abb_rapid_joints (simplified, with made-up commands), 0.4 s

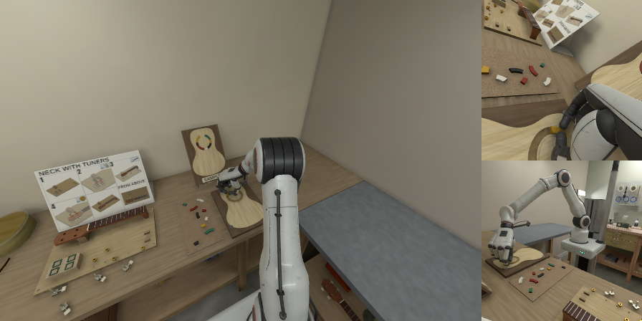R joints 23 31 99 38 55 -118, 654 -102 21, 1 3 -100, 72 70 2, 0, tips 24 52 155, 26 81 158, 9 64 89, -15 61 79, -31 60 72. Torso joints 522. Base. Camera 21 119 726, 74 -35 -58, -43 -90 0
MoveAbsJ [23.1,31.1,99.3,37.7,54.7,-117.6], v10, fine, tool0;
g_MoveTo 0.0;
Set_thumb [24.1,52.4,154.8];
Set_index [25.5,81.1,157.7];
Set_middle [9.2,63.6,89.4];
Set_ring [-14.6,61.0,79.2];
Set_little [-31.3,59.6,72.1];
Set_torso [522.2];
Set_base [0.0,0.0,0.0];

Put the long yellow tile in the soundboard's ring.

MoveAbsJ [22.4,31.2,98.9,36.6,54.0,-116.5], v20, fine, tool0;
Set_thumb [23.3,52.0,154.7];
Set_index [25.6,81.8,157.7];
Set_middle [9.2,63.1,89.7];
Set_ring [-15.0,61.5,78.8];
Set_little [-30.4,59.2,72.5];
Set_base [0.0,-0.2,0.0];
